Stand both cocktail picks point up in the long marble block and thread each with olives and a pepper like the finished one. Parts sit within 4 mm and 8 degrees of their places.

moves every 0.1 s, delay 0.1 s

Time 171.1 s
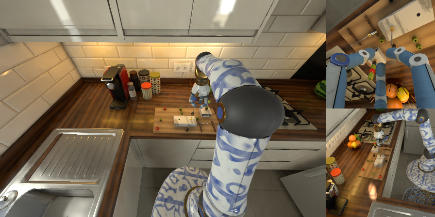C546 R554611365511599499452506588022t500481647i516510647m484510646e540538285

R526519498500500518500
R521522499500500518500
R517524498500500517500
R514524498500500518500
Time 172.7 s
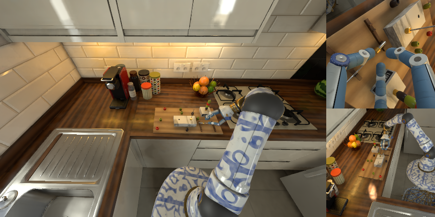C546 R576645363429570501466465587022t500481647i516510647m484510646e574560308

R499500500
R494505501e494501504
R489510502
R488513502
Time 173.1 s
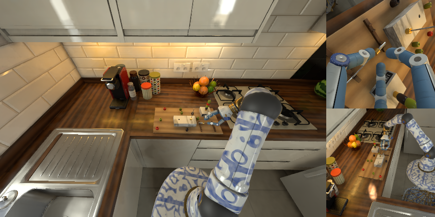C546 R573647363429570501466465587022t500481647i516510647m484510646e573560310

R490513501
R493512500
R495510500
R498506500
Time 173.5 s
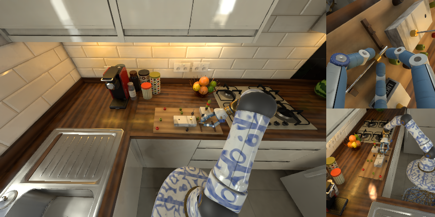C546 R570652363429570501466465587022t500481647i516510647m484510646e572561311

hold
hold
Rt500501501i497498500m501499501
Rt500504501i495497500m503498501
Rm504497500
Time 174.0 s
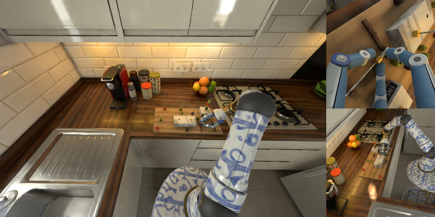C546 R570653363429570501466465587020t500483646i515509647m484510647e572561311

Rt500505500i495497499m505497499
Rt500500499i495497500m501499500
Ri495497500
Rt500499500i498499500m500499499
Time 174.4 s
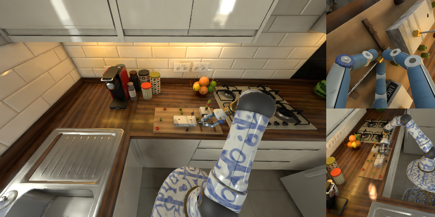C546 R570653363429570501466465587013t500485647i510506647m486509647e572561311

Rt500505499i496498497m506496497
Rt500508498i493496495m509494496
R500500500
hold
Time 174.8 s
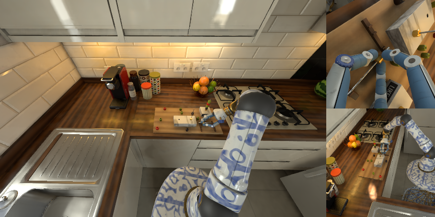C546 R570653363429570501466465587011t500486647i510505646m487508647e572561311

hold
R500493500t500506497i494497497
R500485499
R499481496500500497500t500504498i496498498m505496497
R498481492500500493500
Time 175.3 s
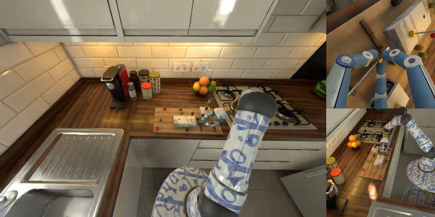C546 R570649363429571501466465587010t500487647i509505646m487508647e571560310

R495481485500500488500
R491482479500500483500t500505498m506496497
R486486480499500481500m507495496
R483492485499500481500t500506497i495498498
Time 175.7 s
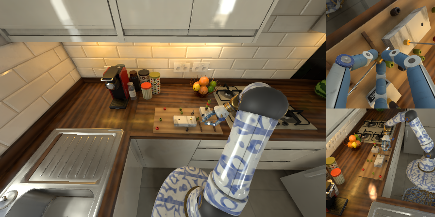C546 R568642357443582501461471587011t500486647i509505646m487508647e562548300

R479496487499500481500i494498497m508494496
R475496486499500481500
R473496487499500481500t500506497m507494496
R474497491499500481500
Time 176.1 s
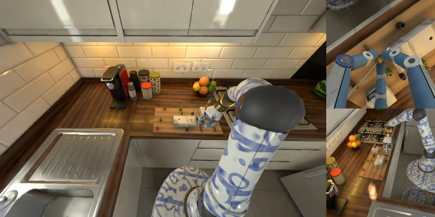C546 R558639350472596501454486588010t500487646i509505646m487509647e547537283

R474498496499500481500
R474498500500500481500
R475499504500500481500i496498498m507495496
R476499507499500481500t500504498i497498499m506496497
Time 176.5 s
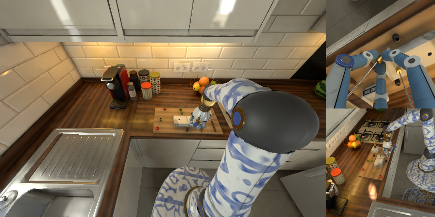C546 R549639348498600500452499588010t500487646i509505646m487508647e542535277

R477499510499500481500
R477499512500501482500
R478500513500501482500t500505498m505495497
R478501515499500481500
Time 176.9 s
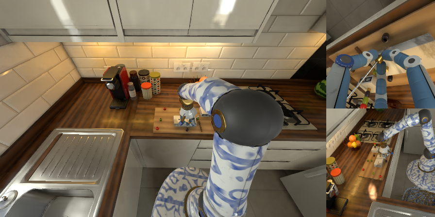C546 R539638352526597499453513587011t500486646i510505647m487509647e534537282

R478501516500500481500e466518523
R478501517500500481500
R478500518500500481500t500506497i495499497m506494496
R480501519500500482500i494498497m507494496
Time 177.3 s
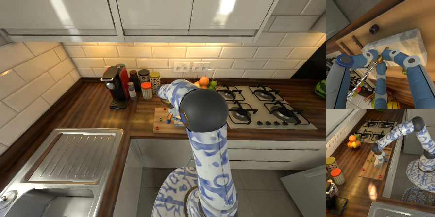C546 R531638359553585499459527587011t500486647i510505647m487509647e520545292

R485501515500500486500t500507497
R490500509500500491500t500506498i496498498
R496500504500500496500t500504498m505495497
hold
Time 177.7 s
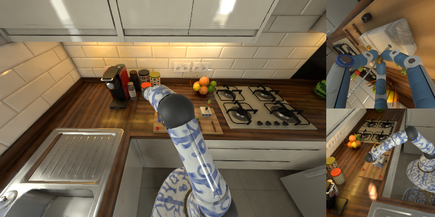C546 R524638365569572498466535587010t500487646i509506646m487509647e508554300

R500500500
Rt500505498m506495497
R500500500
R502502500
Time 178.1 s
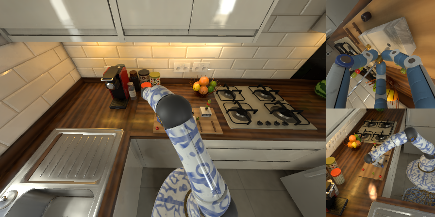C546 R524638366570571498466535587011t500486647i509505646m487509647e508555300

R503503499500500502500
R503504499
R503504499499500502500
R503503501
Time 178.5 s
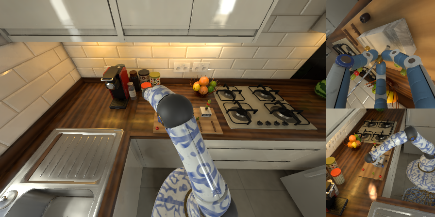C546 R525640366569573498465535587011t500486647i509505646m487509647e508555300

R503502502
R503502501
R501502500
R500503500
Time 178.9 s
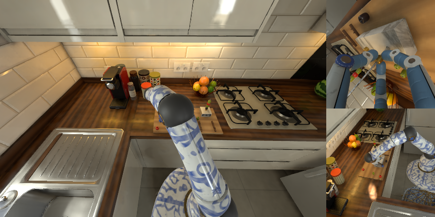C546 R526641366568573498465535587011t500486647i509505646m487509647e509555301

R500503500
hold
R500500500
hold
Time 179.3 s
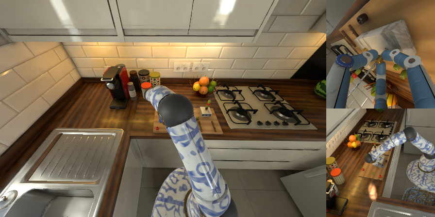C546 R526642366568573498465535587011t500486647i509505646m487509647e509555301

hold
R500503500
R500506500t500504499i498499499m505496498
R500503500t500501499i499500499m502499499
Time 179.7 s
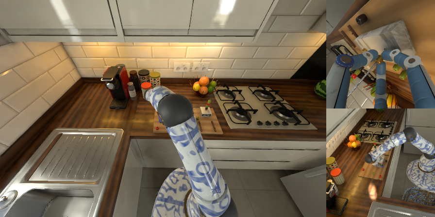C546 R526643366568573498465535587011t500486647i509505646m487509647e508556302

R500499500t500499500i501500500m499500500
R500497500t500499500i501501500m499500500
R500496500t500498500i502501500m498501500
R500495500t500497500i502501500m498501500
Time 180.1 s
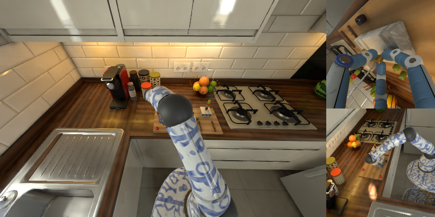C546 R526643366568573498465535587014t500485647i510506647m486509647e509556302

R500494499t500495500i505503500m496502500
R500489499t500497500i505503500m497501500
R500482500500499500500m500499499
R501469500499497504500t500499499i503502500m499499499
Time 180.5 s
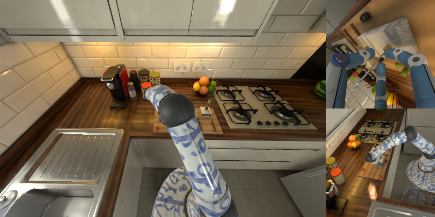C546 R526639366568573498465535587022t500481647i515509646m483511647e509554300

R502456499498494509500i502501500
R504449499497492512500t500499500m499500500
R506449501496492513500
R513455507496491513500
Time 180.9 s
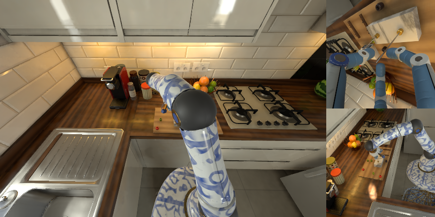C546 R526620366557582501452532582024t500480646i517510646m482510646e518546293

R522465512496490514500
R532484519497491514500
R538503523497491513500
R535521522497491512500
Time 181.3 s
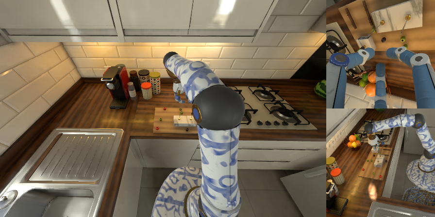C546 R539609374535594503433523571024t500480647i517510646m482510647e531542292

R530533518497491512500
R525540515497491514500
R523543514497490514500
R521545512497490513500
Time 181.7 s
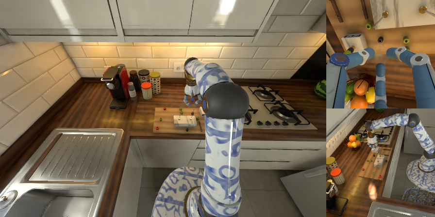C546 R549624381518598502422513561024t500480647i517510646m482510647e536545298

R518543511497492513500
R513532508498494510500
R508521505500496506500
R503510501
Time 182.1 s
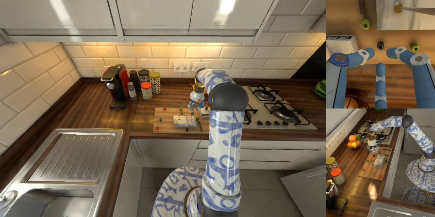C546 R555640385501600499415502552024t500480647i517510646m482510647e545551307

hold
R500499500500500500500
hold
hold
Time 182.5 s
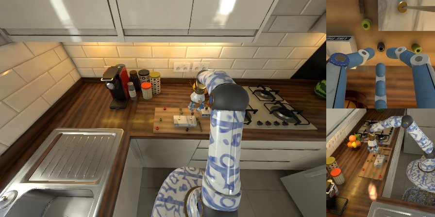C546 R556641385500600499414500551024t500480647i517510646m482510647e546552309

R500506500
R500513501
R500519501
R499522501
